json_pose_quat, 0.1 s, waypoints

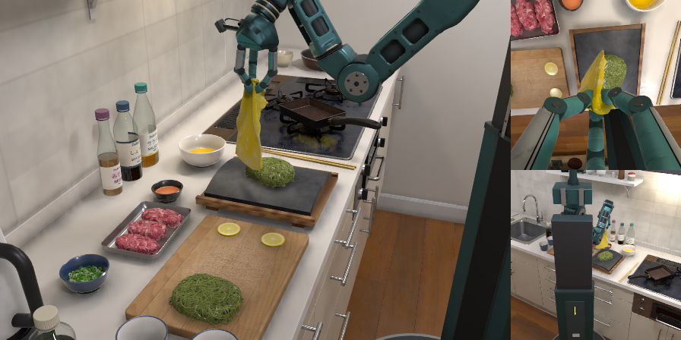R 486 -204 303, 8 -4 -100, -91 -40 -6, 3, tips 0 -8 154, 9 5 152, -9 5 152. Base. Camera 722 943 681, -18 -87 -45, -98 21 0
{"arm": {"position": [0.486, -0.204, 0.303], "rotation": [0.004, -0.836, 0.547, -0.046], "gripper": 0.003, "thumb": [0.000, -0.008, 0.154], "index": [0.009, 0.005, 0.152], "middle": [-0.009, 0.005, 0.152]}, "base": [0.000, 0.000, 0.000]}

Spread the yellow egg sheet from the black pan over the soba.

{"arm": {"position": [0.492, -0.195, 0.303], "rotation": [0.007, -0.847, 0.529, -0.050], "gripper": 0.000, "thumb": [0.000, 0.004, 0.147], "index": [-0.002, -0.001, 0.146], "middle": [0.002, -0.001, 0.146]}}
